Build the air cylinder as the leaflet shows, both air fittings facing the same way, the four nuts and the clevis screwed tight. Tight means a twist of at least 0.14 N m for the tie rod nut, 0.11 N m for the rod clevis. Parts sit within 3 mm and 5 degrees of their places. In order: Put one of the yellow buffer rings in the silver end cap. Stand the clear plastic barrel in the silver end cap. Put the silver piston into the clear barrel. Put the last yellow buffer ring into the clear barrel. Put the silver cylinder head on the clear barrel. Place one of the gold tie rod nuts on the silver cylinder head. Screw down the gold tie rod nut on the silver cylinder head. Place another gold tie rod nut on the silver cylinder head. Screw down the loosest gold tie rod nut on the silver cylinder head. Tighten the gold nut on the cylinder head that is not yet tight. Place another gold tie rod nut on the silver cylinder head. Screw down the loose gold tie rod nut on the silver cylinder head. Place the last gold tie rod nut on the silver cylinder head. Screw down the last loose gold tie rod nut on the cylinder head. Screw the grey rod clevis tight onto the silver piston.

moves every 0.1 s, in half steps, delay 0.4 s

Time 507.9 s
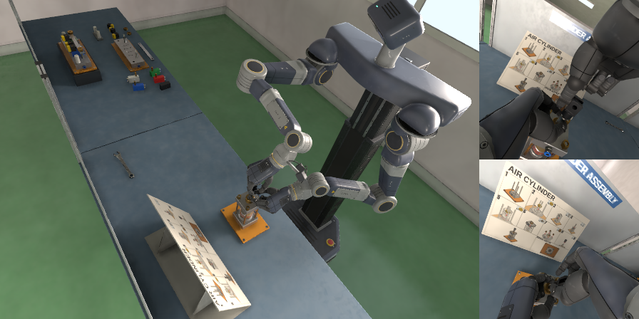C549 R540722404501600500405501468011t515528623i515563625m506545563r490543556l478542551e529660482 L538736409420542542546499589003t515465623i516441625m506455562r490457556l478458551e666741418

R488498447m500500502r500500502l500500502
R522500419m500500502r500500502e527506427
R544498444
R546498496t504505500r500500502l500500501
R518498553
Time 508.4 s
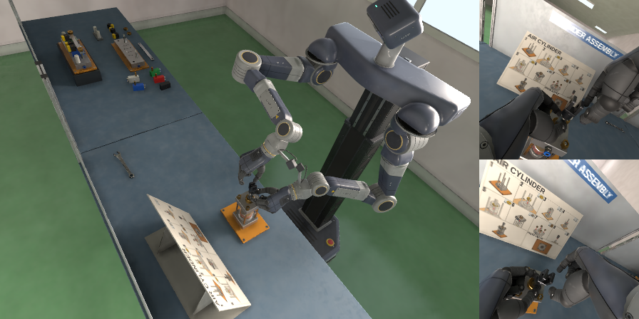C549 R533722414501600500405501468020t515523624i515571625m506543572r490541563l478540556e525658493 L538736409419542541546499589003t515465623i516441625m506455562r490457556l478458551e666741418

R480498585l501500501e471494573
R459500558e477490563
R460500504t499500500i500498500
R488498447l500499501
R522498419
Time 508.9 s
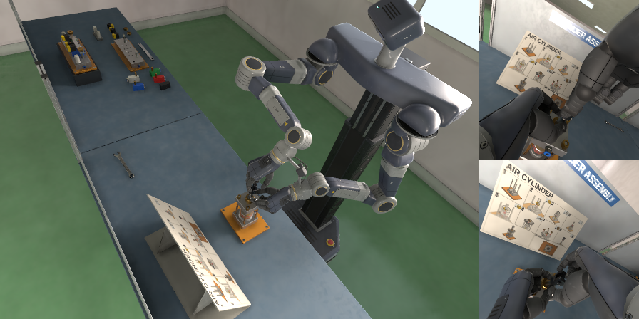C549 R539722410500600500405500468020t516523625i515573626m506543574r490541566l478540558e528659485 L538736409420542542546499589003t515466623i516442625m506455562r490457556l478458551e666741418

R544498444t503501500e525502441
R546498496t505505500
R518498553
R480498583e471492573
R459500558
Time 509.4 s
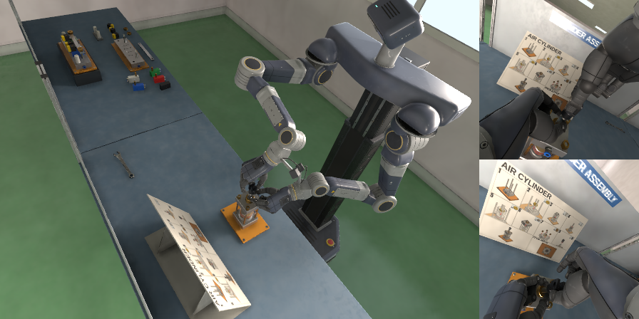C549 R536722404501600500405501468022t512520625i515571626m506543574r490541566l479539560e528660485 L538736409420542542546499589002t515465623i516441625m506455562r490457556l478458551e666741418

R460500506t500499499 Lt505473488
R488500447t500499500
R522498419e527506427
R544496444t504502500
R546498498t503505500 L504498502
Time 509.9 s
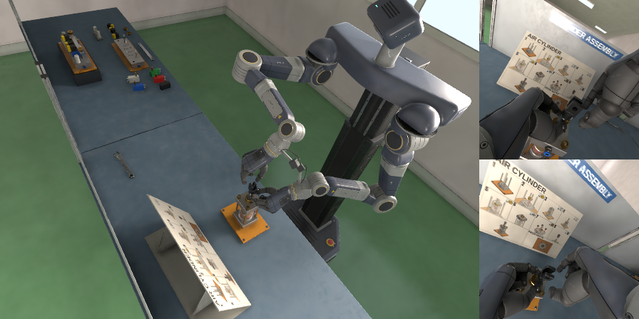C549 R534722415500600500405500468019t515523625i515571626m506543574r490541566l479539560e525658492 L538736409419542541546499589002t515465623i516441625m506455562r490457556l478458551e666741418

R518500555t501502500
R480498585t500501500e473494569
R459498558e479492559
R460500506e493498522
R486500447e514504461
